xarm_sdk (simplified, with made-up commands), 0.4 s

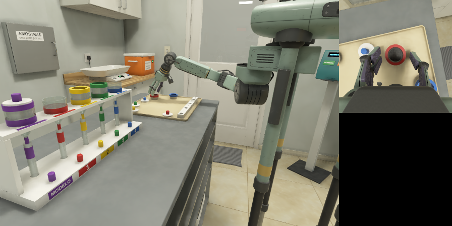R 866 -149 60, 47 4 -88, 9 -100 0, 72. Base. Camera 22 837 343, 56 -77 -32, -80 -59 2
arm.set_servo_cartesian([865.8, -149.0, 60.3, 179.9, -27.9, 5.1])
arm.set_gripper_position(512)
base.move(0.0, 0.0, 0.0)

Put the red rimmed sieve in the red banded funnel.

arm.set_servo_cartesian([866.2, -148.4, 44.4, 180.1, -28.3, 4.9])
base.move(-0.1, -0.1, 0.0)
